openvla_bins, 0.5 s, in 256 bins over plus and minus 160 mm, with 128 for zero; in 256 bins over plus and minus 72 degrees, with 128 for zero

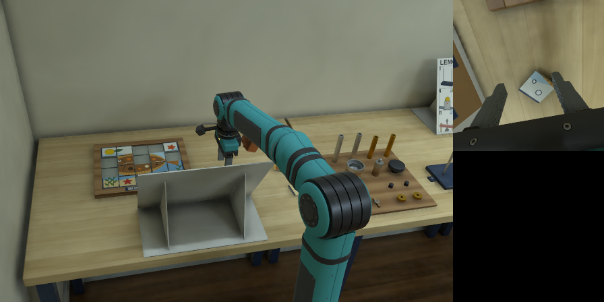R -8 43 1500, -8 79 60, -27 -60 75, 65. Base. Camera 1010, 7 -79 -61

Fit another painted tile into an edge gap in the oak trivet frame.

234 143 121 128 125 126 150 128 128 128
